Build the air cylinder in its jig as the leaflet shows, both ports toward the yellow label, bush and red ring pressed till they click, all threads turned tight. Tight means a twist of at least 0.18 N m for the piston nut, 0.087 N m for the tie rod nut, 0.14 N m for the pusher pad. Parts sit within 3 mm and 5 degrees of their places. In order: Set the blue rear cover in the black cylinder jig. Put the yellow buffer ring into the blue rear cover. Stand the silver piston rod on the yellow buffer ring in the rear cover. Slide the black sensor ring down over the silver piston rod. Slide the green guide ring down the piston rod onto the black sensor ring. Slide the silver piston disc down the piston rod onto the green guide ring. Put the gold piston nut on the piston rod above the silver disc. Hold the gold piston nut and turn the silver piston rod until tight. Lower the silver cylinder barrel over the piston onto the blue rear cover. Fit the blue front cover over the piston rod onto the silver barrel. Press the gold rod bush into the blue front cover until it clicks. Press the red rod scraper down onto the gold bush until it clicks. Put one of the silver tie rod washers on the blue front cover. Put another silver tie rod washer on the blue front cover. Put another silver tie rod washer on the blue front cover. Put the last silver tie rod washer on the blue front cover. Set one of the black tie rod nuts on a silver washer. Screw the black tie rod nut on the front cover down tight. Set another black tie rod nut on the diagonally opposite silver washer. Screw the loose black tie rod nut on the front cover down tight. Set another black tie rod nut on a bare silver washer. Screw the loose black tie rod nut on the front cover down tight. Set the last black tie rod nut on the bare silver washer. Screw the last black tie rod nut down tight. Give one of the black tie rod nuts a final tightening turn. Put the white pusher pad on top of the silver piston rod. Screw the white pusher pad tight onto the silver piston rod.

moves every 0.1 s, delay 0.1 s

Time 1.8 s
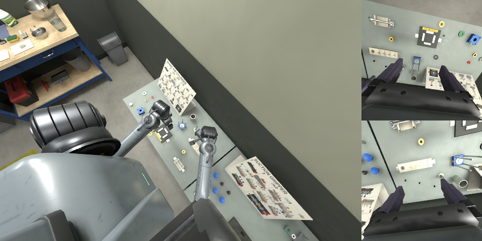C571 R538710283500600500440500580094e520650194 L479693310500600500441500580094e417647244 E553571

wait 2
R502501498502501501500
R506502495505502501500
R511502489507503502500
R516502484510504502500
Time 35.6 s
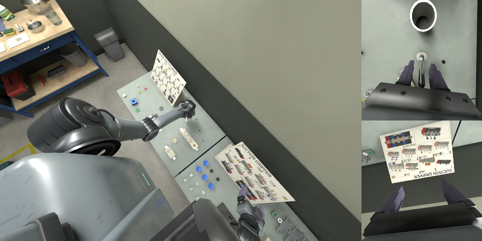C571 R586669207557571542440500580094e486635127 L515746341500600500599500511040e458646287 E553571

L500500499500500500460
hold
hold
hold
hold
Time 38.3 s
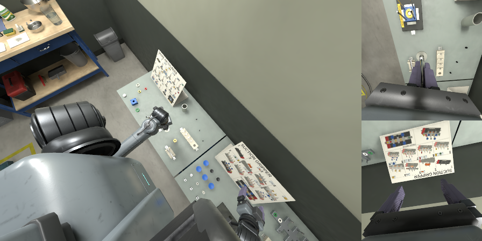C571 R589670208556571543440500580094e489635128 L475701305500600500593500536011e413641241 E553571

hold
hold
hold
B500501501
B504508510
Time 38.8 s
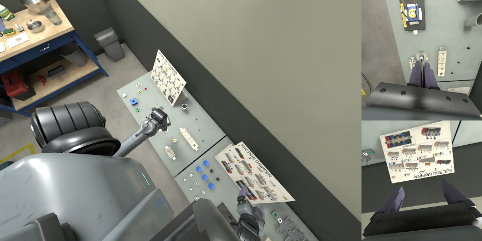C571 R586669207557571542440500580094e486635127 L472701304500600500593500536011e409639240 E553571

B511520527
B518532544
L499498503 B523541556
B525544560
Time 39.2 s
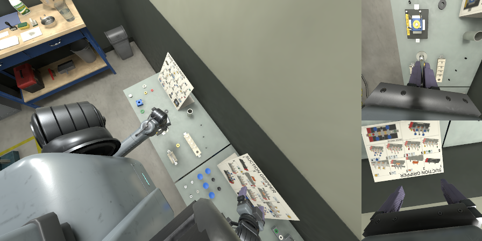C572 R587670213555571544438500579094e488635127 L470702307500600500592500539011e409640239 E553571

B523542556
B519534546
B512521529
B504508511
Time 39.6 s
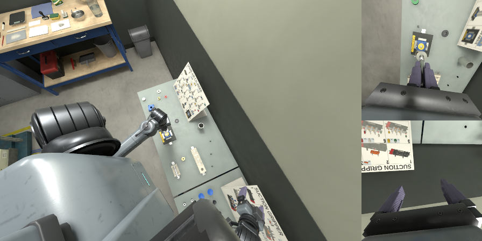C571 R587669212556571543439500579094e488635128 L470701306500600500592500538011e409640239 E553571

hold
hold
hold
hold
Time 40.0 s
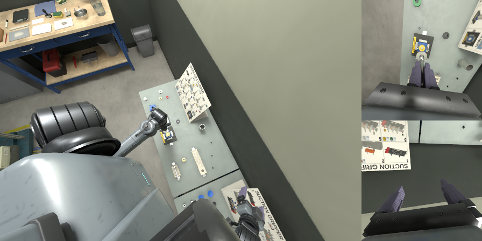C572 R583668206557571542440500580094e483633126 L468699303500600500593500536011e405638239 E553571

L500501500
L500509500
L500520500
L501532500
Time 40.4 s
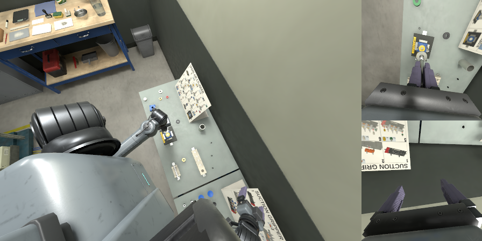C572 R583668206557571542440500580094e483633126 L468702303500600500593500536011e406638238 E553571

L501540499
L500543499
L500542500
L500535501
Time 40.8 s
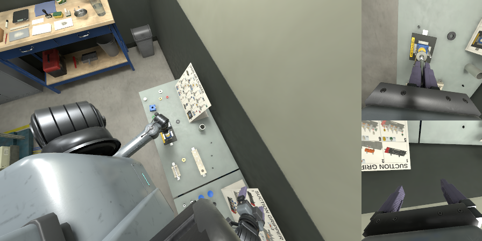C572 R583668206557571542440500580094e483633126 L468720303500600500593500537011e410640238 E553571

L500526500
L499516500e508502498
L500509500e507501498
L501504500e502500500
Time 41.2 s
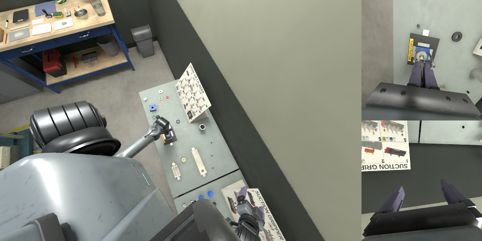C572 R583668206557571542440500580094e483633126 L468731303500600500593500537011e414641239 E553571

Le499500501
hold
hold
L500500500500500500511
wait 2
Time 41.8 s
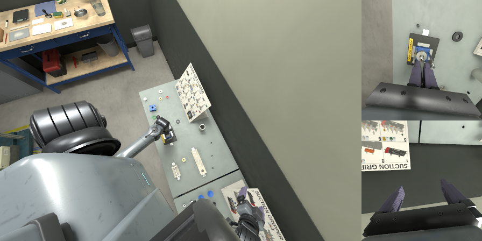C572 R583668206557571542440500580094e483633126 L468732303500600500593500536011e415641239 E553571

hold
L500499500
L500490500
L500480500
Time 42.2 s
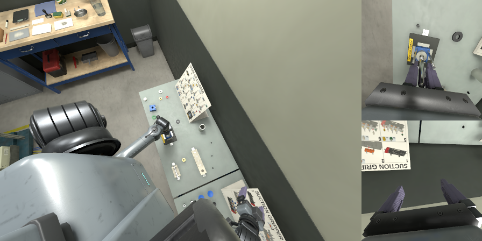C572 R583668206557571542440500580094e483633126 L468731303500600500593500537022e415641239 E553571

L499472500
L500467500
L500466499
L501467501500499500540
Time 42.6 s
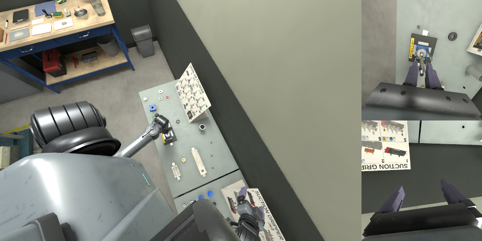C572 R583668206557571542440500580094e483633126 L468720303500600500593500536022e411640238 E553571

L505473509500498500500
L513481519500496500500
L522491532500493500500
L526503541499491500500
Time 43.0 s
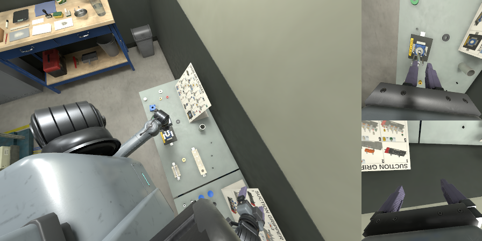C572 R583668206557571542440500580094e483633126 L471708307500600501592500540022e410641241 E553571

L527516542500490500500
L525527537500491500500
L520537532500493500500
L517543526500494500500
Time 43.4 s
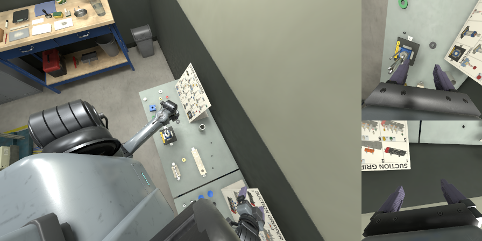C571 R583668206557571542440500580094e483633126 L482714324500600500585500552062e426647255 E553571

L512548519501495500500
L509551514501497500500e527501518
L506553509501498500500
L505552506
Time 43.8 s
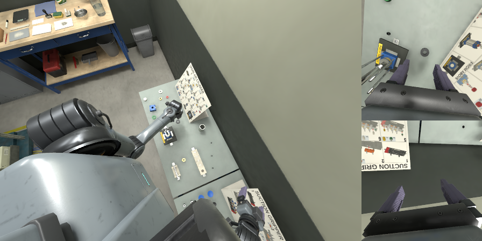C571 R583668206557571542440500580094e483633126 L488735334500600499581501558062e439649265 E553571

L501544504
L500533501
L499518499500500499500
L499506500
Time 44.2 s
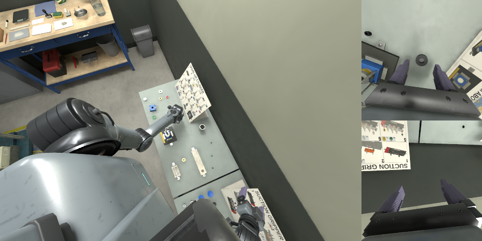C571 R583668206557571542440500580094e483633126 L490754335500600500581500559062e447648275 E553571

hold
hold
hold
hold
L500500499
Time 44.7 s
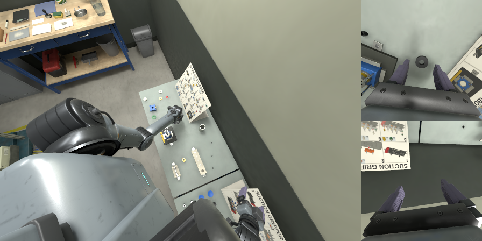C572 R583668206557571542440500580094e483633126 L490755335500600500581500559062e448648275 E553571

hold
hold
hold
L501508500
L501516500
